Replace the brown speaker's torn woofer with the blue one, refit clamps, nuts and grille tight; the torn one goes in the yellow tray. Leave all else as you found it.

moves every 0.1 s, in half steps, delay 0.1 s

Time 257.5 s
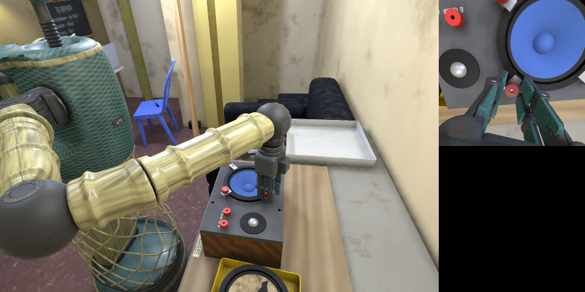C534 R526629380500600500543500590026e428569311

hold
hold
R500498502500500500473
hold
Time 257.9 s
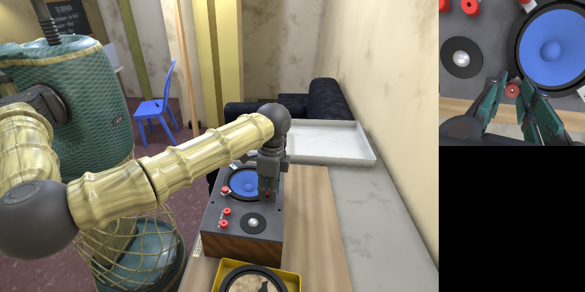C534 R526629379500600500537500593026e428569311

hold
hold
R500498500500504500500
R500498500500536500500
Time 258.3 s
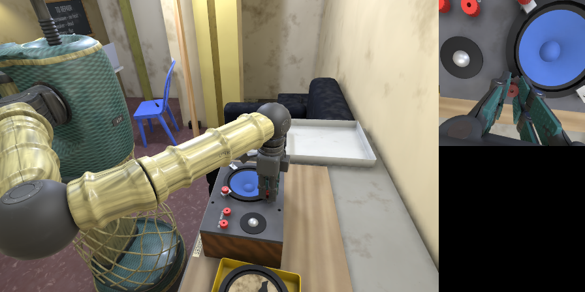C534 R526629380500600500537500593015e428569311

R500498500498576500500e502498502
R500498500498596500500
R500498500498600500500e500500500
R500498500498600500500
